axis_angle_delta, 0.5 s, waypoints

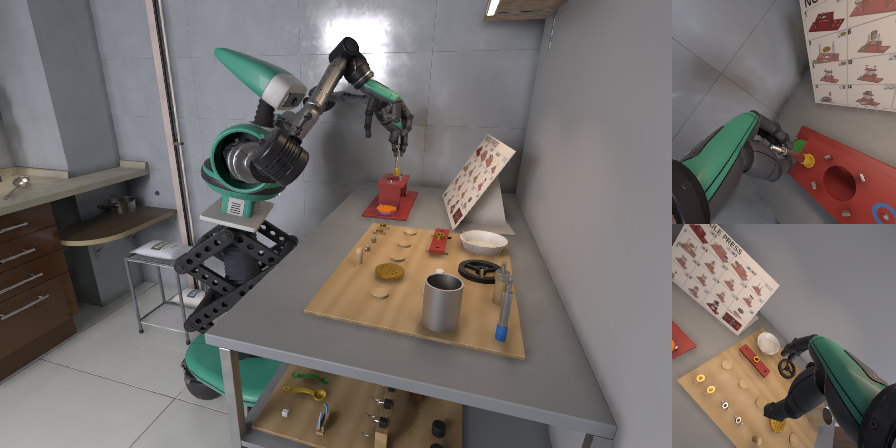R 471 -238 329, 5 0 -100, 100 0 5, 79, tips 15 0 124, 24 93 126, 7 94 125, -10 40 66, -21 39 60. L 558 233 195, 0 0 -100, -72 -69 1, 7, tips 16 -35 124, 23 -58 125, 5 -56 125, -10 -40 60, -21 -40 55. Base. Camera 387 -1265 447, -5 94 -35, 100 5 0

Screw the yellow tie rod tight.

right position: 0.0 0.0 0.0; rotation: -0.97 -0.02 -0.24 0.1; gripper: 7.9; thumb: 0.0 0.0 0.0; index: 0.0 0.1 0.0; middle: 0.0 0.1 0.0; ring: 0.0 0.0 0.0; little: 0.0 0.0 0.0
left position: 0.0 0.0 0.0; rotation: 0.00 -0.01 -1.00 61.7; gripper: 0.0; thumb: 0.0 -2.0 -0.8; index: -0.2 1.0 -0.4; middle: 0.0 0.7 -0.3; ring: 0.0 -0.1 -0.3; little: 0.0 -0.1 -0.3
base: 0.0 0.0 0.0
